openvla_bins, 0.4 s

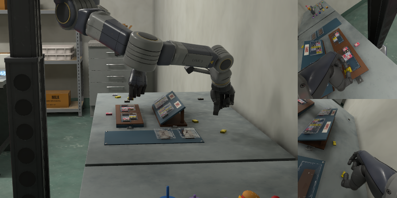R 236 55 1519, -1 98 19, 27 -18 95, 17, tips 17 24 107, 18 69 108, 7 43 74, -10 40 66, -21 39 59. L -79 2 1887, -19 91 36, -2 -37 93, 4, tips 18 -32 107, 18 -59 108, 6 -44 65, -10 -42 58, -22 -41 52. Base. Camera 407, 0 -98 -19

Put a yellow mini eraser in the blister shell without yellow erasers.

149 150 123 130 169 136 44 128 128 128 128 128 128 128 128 128 128 128 128 128 128 128 128 139 102 132 124 130 0 128 128 128 128 128 128 128 128 128 128 128 128 128 128 128 128 128 128
